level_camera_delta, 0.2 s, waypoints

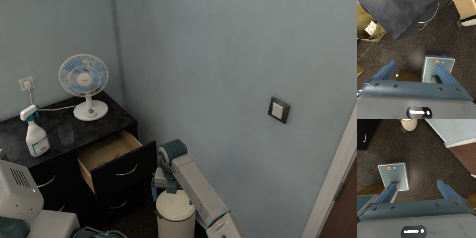R -13 845 693, 0 100 0, 99 0 -12, 110. L -775 993 955, 0 100 0, 99 0 -13, 110. Camera 1369, 0 59 80, 100 -1 0

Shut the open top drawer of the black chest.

R500545500500500500500 L500545500500500500500
